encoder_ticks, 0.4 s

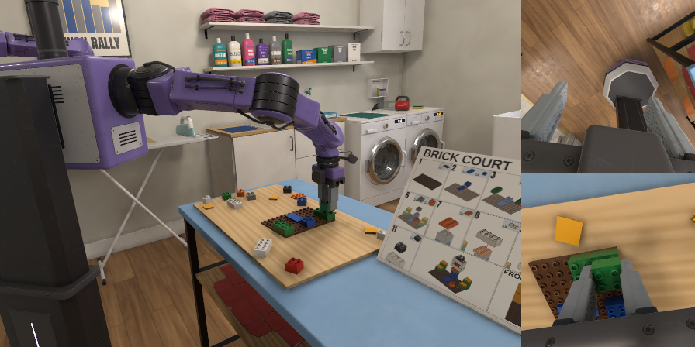R joints 110 102 47 89 64 79 10, 334 -623 66, 0 0 -100, -69 -72 0, 31. L joints 153 49 37 102 -23 -102 65, 479 292 387, 0 0 -100, 0 -100 0, 94. Torso joints 816. Camera -642 -679 444, 93 25 -27, 24 -97 -6
3304,3213,2584,3056,2772,2947,2160,31,3784,2608,2465,3212,1785,886,2784,94,816

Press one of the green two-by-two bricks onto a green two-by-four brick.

3307,3200,2563,3045,2789,2926,2168,0,3783,2608,2465,3212,1785,886,2784,94,816
